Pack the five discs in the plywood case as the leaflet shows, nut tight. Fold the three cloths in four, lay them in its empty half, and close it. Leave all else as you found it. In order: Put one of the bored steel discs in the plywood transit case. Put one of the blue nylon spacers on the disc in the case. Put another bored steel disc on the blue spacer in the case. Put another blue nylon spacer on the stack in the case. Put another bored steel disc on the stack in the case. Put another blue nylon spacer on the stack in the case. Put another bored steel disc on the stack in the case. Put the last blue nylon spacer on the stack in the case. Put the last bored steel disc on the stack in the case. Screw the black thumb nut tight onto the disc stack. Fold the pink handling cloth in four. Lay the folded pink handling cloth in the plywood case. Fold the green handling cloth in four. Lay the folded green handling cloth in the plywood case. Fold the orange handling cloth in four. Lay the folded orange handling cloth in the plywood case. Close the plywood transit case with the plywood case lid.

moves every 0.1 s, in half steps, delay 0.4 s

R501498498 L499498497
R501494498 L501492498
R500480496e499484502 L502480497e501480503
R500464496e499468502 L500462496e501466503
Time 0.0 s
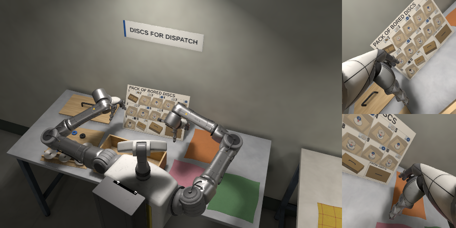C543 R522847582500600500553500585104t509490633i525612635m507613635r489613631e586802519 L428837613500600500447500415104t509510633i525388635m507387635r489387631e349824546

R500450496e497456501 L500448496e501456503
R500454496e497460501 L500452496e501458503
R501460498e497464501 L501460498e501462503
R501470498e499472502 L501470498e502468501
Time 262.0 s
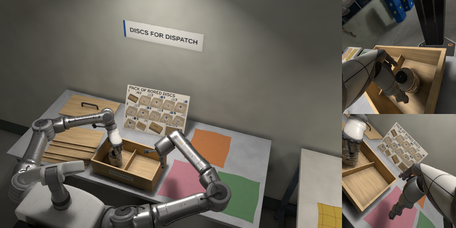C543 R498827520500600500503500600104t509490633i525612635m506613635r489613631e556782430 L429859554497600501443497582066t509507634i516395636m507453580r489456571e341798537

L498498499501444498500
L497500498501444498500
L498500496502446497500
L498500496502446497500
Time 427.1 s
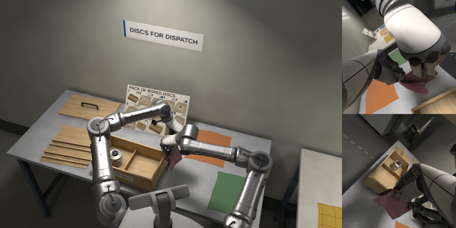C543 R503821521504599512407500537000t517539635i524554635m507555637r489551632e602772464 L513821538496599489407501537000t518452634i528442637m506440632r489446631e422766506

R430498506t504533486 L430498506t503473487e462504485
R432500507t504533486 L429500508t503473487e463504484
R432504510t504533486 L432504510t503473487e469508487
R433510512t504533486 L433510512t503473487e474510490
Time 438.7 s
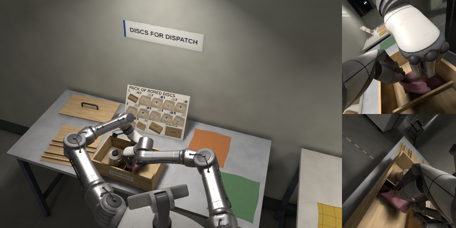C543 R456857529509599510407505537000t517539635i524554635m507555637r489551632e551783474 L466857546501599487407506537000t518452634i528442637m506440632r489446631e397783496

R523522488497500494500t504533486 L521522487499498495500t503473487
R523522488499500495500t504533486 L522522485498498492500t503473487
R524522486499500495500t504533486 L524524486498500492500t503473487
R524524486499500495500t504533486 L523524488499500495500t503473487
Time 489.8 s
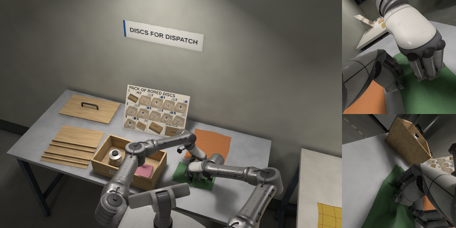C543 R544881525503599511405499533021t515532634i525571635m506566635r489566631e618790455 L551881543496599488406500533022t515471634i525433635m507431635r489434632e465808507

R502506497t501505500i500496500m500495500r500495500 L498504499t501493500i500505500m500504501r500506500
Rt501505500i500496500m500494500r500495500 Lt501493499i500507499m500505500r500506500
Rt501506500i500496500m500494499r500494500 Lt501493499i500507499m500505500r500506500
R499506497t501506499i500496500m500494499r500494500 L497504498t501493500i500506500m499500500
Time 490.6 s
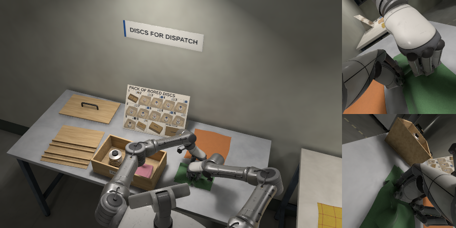C543 R544881525503599511405499533004t516538635i525561635m506556636r488553632e618790455 L551881543496599488406501533003t517461635i525444636m507438635r489448632e465808507

R500506496i500495499 L499502497t503475490i496514494m500509497
Ri500494499 Lt504468486i495518492m500510496r500501500
Rt502514496i498495498m500495498 Lt504468486
Rt503524491i497490495m499492496 L498502499t504470486
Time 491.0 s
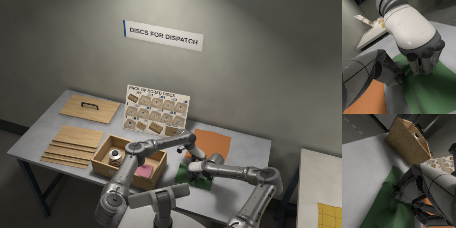C543 R544881525503599511405499533002t516537635i525557636m506553636r488552632e618790455 L551881543496599488406500533001t517459635i525445636m506438635r489448631e465808507

Rt504532487i496486493m499489495 Lt504470486
R500506496t504532487 Lt504470486
Rt504531487 L499504497t504470486
Rt504531487 Lt504470486
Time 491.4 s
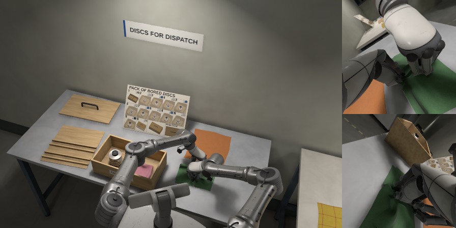C543 R544881525503599511405500533000t516537635i525554635m507554636r488552632e618790455 L551881543496599488406500533000t517456635i527445636m507442634r489449631e465808507

Rt504532487 Lt504470486
R500508496t504532487 Lt504470486
Rt504532487 Lt504470486
Rt504532487m498488494 Lt504470486
R499506495t504532487 Lt504470486
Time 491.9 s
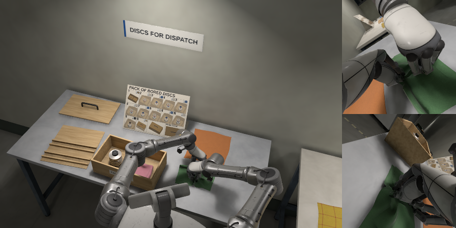C543 R544881525504599511405500533000t516538635i527553635m507554637r488552632e618790455 L551881543496599488406500533000t517456635i527445636m507442634r489449631e465808507

Rt504532487 Lt504470486
Rt504532487 Lt504470486
Rt504531487 Lt504470486
Rt504531487 Lt504470486
Rt504531487 Lt504470486
Rt504531487 Lt504470486
Rt504531487 Lt504470486
Rt504531487 Lt504470486
Rt504531487 Lt504470486
R499504495t504531487 L498500499t504470486
R499496495t504531487 L498494499t504470486
R499486495t504531487 L498482499t504470486
R498472496500502500500t504531486 L498468499t504470486
R498460496t504531486 L498458496t504470486
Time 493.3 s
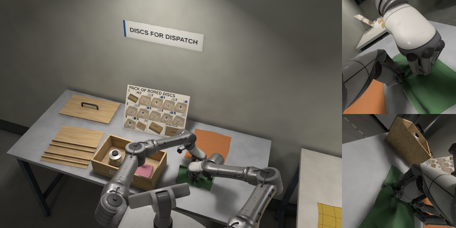C543 R544881525504599511405500533000t517539635i527553635m506554637r488552632e618790455 L551881543496599488406500533000t517456635i527445636m507442634r489449631e465808507

R497456494t504531486 L498454496502502501500t504470486
R496456495500502500500t504531487 L498454496t504470486
R494458494t504531487 L497454498500502500500t504470486
R491458495500502500500t504531486e497470501 L493454496t504470486
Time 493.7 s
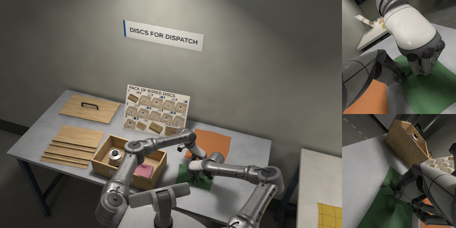C543 R544876525504599511406500533000t517539635i527553635m506555637r488552632e619787454 L551876543496599488406500533000t517456635i527444636m507442634r489449631e463806508

R490458494t504531486e496470502 L491454495t504470486e493474505
R487456490t504531486 L490454494501502498500t504470486e494474506
R489456491500502500500t504531486 L491454492t504470486e494476506
R489458491t504531487 L491456492500502500500t504470486
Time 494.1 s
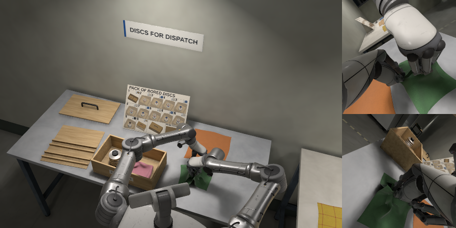C543 R543867525504599511406500534000t517539635i527553635m506555637r488552632e620781453 L550867542495599488406500534000t517456635i527444636m507442634r489449631e460801509

R489458491t504531487 L490456494t504470486
R488458493500502500500t504531487 L492454493t504470486
R488458493t504531486 L491454492500502500500t504470486
R489458491t504531486 L491454492t504470486
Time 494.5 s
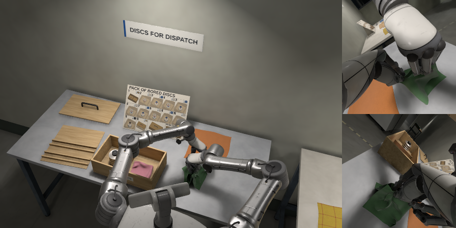C543 R541858524504599511406500535000t517539635i527553635m506555637r488552632e621775453 L548858541496599489406500535000t517456635i527444636m507442634r489449631e456796511

R489458491t504531486 L491456492t504471486
R489460491500502500500t504531486 L491456492t504470486
R489462491t504531487 L491458492498502499500t504470486e499478502
R490466494t504531487 L492464493t504471486
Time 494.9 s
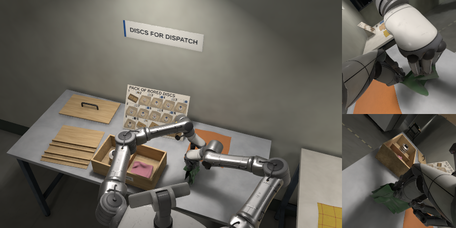C543 R539849522504599512407500536000t517539635i527553635m506555637r488552632e621770452 L547849540495599489407500536000t517456635i527444636m507442634r489449631e453791511

R491474495t504531487 L494472494t503471486
R496484495t504531486 L498482496t504471486
Rt504531486 Lt503471486
Rt504531486 Lt503471486
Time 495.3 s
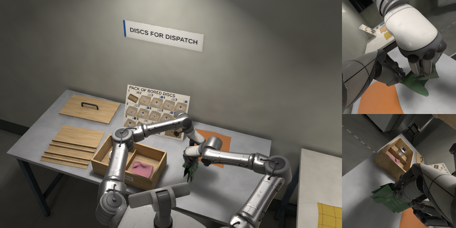C543 R537841521504599512407499537000t517539635i527553635m506555637r488552632e620765451 L545841539496599488407501537000t517456635i527444636m507442634r489449631e450786512

Rt504531486 Lt503471486
Rt504531487 L498496499t503471486
Rt504531487 Lt503471486
Rt504531487 Lt503471486
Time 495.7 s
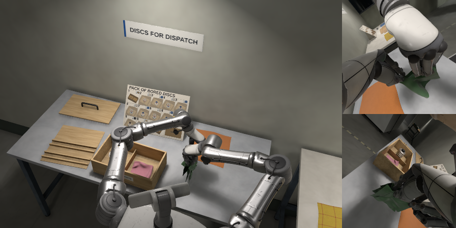C543 R536839521504599511407500537000t517539635i527553635m506555637r488552632e620764451 L545839538496599488407501537000t517456634i527444636m507442634r489449631e450786512

Rt504531486 L499498497t503471486
Rt504531486 Lt503471486
Rt504531486 Lt503471486
Rt504531486 Lt503471486
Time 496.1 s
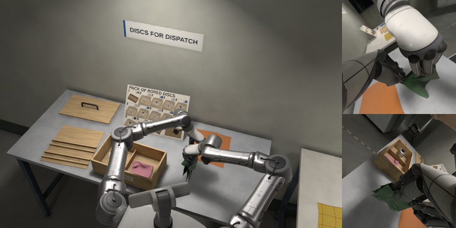C543 R536839521504599511407500537000t517539635i527553635m506555637r488552632e620764451 L545839539496599488407501537000t517456634i527444636m507442634r489449631e450785512

Rt504531487 Lt503471486
Rt504531487 Lt503471486
Rt504531487 Lt503471486
Rt504531486 Lt503471486
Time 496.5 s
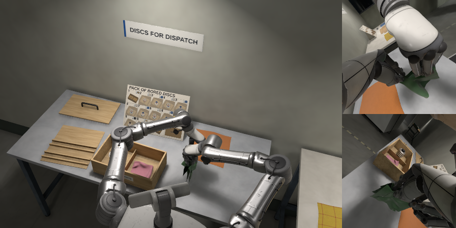C543 R536840521504599511407500537000t517539635i527553635m506555637r488552632e620764451 L545839539496599488407501537000t518456634i527444636m507442634r489449631e450785512

Rt504531486 Lt503471486
Rt504531486 Lt503471486
Rt504531486 Lt503471486
Rt504531487 Lt503471486
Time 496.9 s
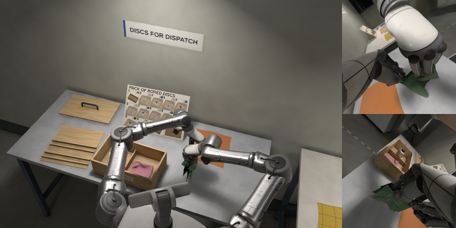C543 R536840521504599511407500537000t517539635i527553635m506555637r488552632e620764451 L545839539496599488407501537000t517456634i527444636m507442634r489449631e450785512

Rt504531487 Lt503471486
Rt504531487 Lt503471486
Rt504531486 Lt503471486
Rt504531486 Lt503471486
R493490496t504531486 L493490496500504500500t503471486
R484480496500502500500t504531486e487484506 L484482496501508498500t503471486
R471466495t504531487 L472466496501512498500t503471486
R460456493t504531487 L462454494501516498500t503471486
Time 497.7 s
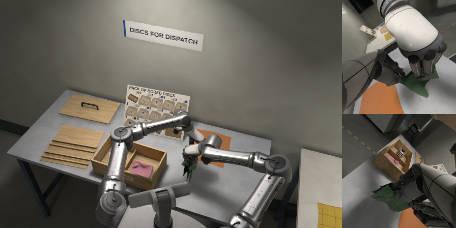C543 R536840521504599511407500537000t517539635i527553635m506555637r488552632e620764451 L545839539496599488407501537000t517456634i527444636m507442634r489449631e450785512

R453448494t504531487 L455448495501520498500t503471486
R451448493t504531486 L450448494501522498500t503471486
R447454495t504531486 L447452495499520497500t503471486e479480500
R444462498t504531486 L444458498499518497500t503471486e472480496
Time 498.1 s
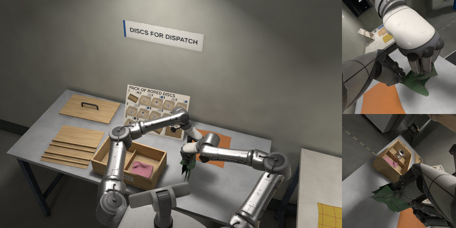C543 R531833521504599511407500537000t517539635i527553635m506555637r488552632e617759452 L540833538496599489410501544000t518456634i527444636m507442634r489449631e446783512

R438470499t504531486e458484522 L437468501501512498500t503471486
R436478500t504531487 L434478503500506500500t503471486
R432482502t504531487 L431484504t503471486
R429494503t504531486 L428494505t503471486i493520491
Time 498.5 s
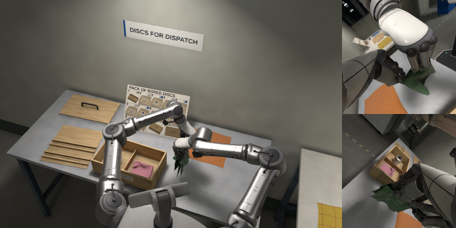C543 R520824520504599511407500538000t517539635i527553635m506555637r488552632e611754455 L529823537497600491418503557000t518455634i527444636m507442634r489449631e439778511

R426496504t504531486 L429494508t503471486
R426498504t504531486e437502529 L427496507t503471486
R426498504t504531486e437500526 L427496507t503471486
R426496504t504531487 L427496507t503471486
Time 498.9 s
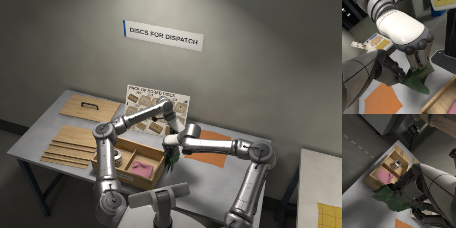C543 R506821521504599511407500537000t517539635i527553635m506555637r488552632e600752461 L514821538497600491419503559000t518455634i527444636m507442634r489449631e428777509

R428498505t504531487 L429498508t503471486
R430502506t504531487 L428502509t503471486
R431506509t504531486 L430506510t503471486e465496485
R431510511t504531486e430516518 L432508514t503471486e468498488
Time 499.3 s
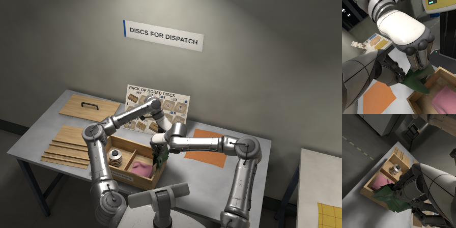C543 R490820523505599511407500537000t517539635i527553635m506555637r488552632e587751466 L499820540497600491419503559000t518455634i527444636m507442634r489449631e416777506

R432514514t504531486 L433514517t503471486
R433518517t504531486 L434518518t503471486
R437526517t504531486 L438524520t503471486
R442530517t504531487 L441528519t503471486
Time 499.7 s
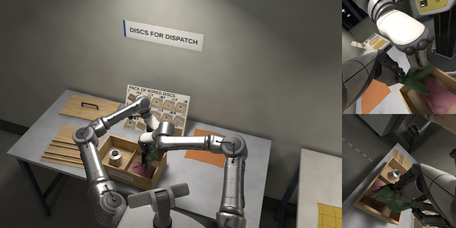C543 R475822525505599511407500537000t517539635i527553635m506555637r488552632e573753470 L484822542497600491419503559000t518455634i527444636m507442634r489449631e407777502

R453538514t504531487 L452538516t503471486
R464546511t504531486e450538506 L463546513t503471486
R475542507t504531486 L476542509t503471486
R485532503t504531486 L485532505t503471486
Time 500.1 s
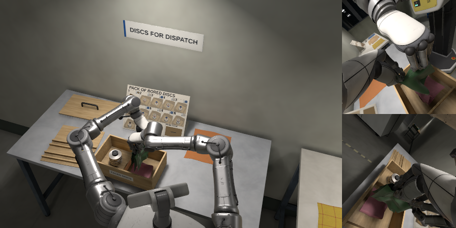C543 R461827529505599511407500537000t517539635i527553635m506555637r488552632e558760472 L470827546497600490419503559000t518455634i527444636m507442634r489449631e402779499

R494518499t504531486 L493516500t503471486
Rt504531486 Lt503471486
Rt504531487 Lt503471486
Rt504531487 Lt503471486
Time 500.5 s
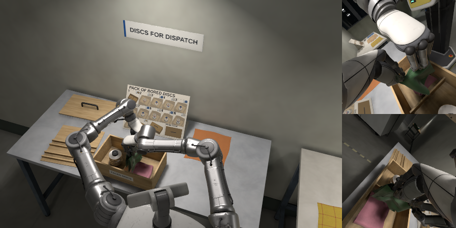C543 R455836532504599511407500537000t517539635i527553635m506555637r488552632e551766473 L464836549497599490419503559000t518455634i527444636m507442634r489449631e401783499

Rt504531486 Lt503471486
Rt504531486 Lt503471486
Rt504531486 Lt503471486
Rt504531486 Lt503471486
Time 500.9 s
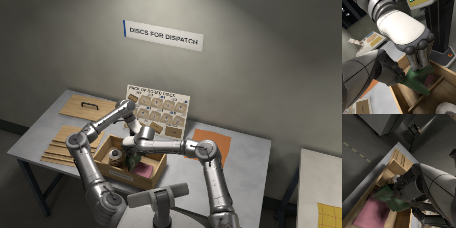C543 R455837532504599511407500537000t517539635i527553635m506555637r488552632e550766473 L463837549497599490419503559000t518455634i527444636m507442634r489449631e400784498

Rt504531486 Lt503471486
Rt504531487 Lt503471486
Rt504531487 Lt503471486
R500502496t504531486 L501500498t503471486
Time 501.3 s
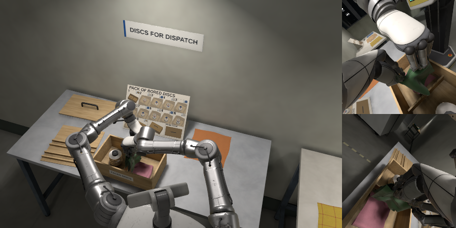C543 R455837532504599511407500537000t517539635i527553635m506555637r488552632e550766473 L463837549497599490419503559000t518455634i527444636m507442634r489449631e400784498

R500506496t504531486 L501504498t503471486
R499514497t504531486 L501512498t503471486e509504505
R499524497t504531486 L500522500t503471486
R498530496502500501500t504531486 L500528500t503471486
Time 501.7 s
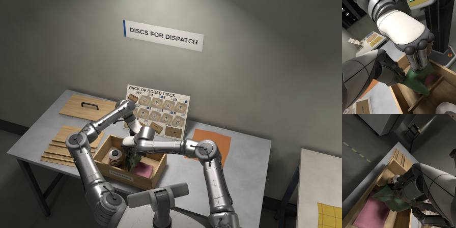C543 R455837532504599511407500538000t517539635i527553635m506555637r488552632e550766473 L463837549497599491419503559000t518455634i527444636m507442634r489449631e400784498

R499532497t504531487 L500530500t503471486
R503532495t504531487 L502530497500500500500t503471486
R509530492499500497500t504531486 L508528493498500499500t503471486
R516526488499500495500t504531486 L516526493498500496500t503471486
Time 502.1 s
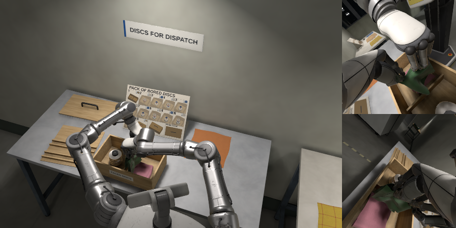C543 R454842532504599512407499537000t517539635i527553635m506555637r488552632e549769473 L463842549497599490419503559000t518455634i527444636m507442634r489449631e401785499

R520524486499500495500t504531486 L521524491499500495500t503471486
R522524485499500495500t504531486 L523522488500500493500t503471486
R524524486497500494500t504531486e503502499 L524522486500498493500t503471487
R524524486498500492500t504531487e500504500 L523522488498498492500t503471486
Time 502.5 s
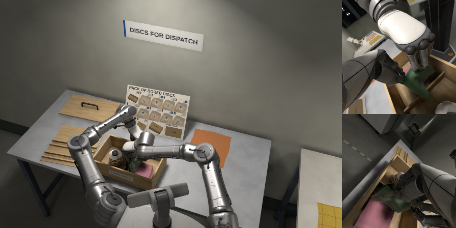C543 R456848532506599511407502538000t517539635i527553635m506555637r488552632e550773474 L464848549498599489419505559000t518455634i527444636m507442634r489449631e402789499

R522524485498500492500t504531487e503506499 L523524488498498492500t503471486
R524526486497500494500t504531486e503514502 L522524490497496494500t503471486
R524524486497500494500t504531486 L523524488497496494500t503471486
R522526485498500492500t504531486 L523524488498496492500t503471486
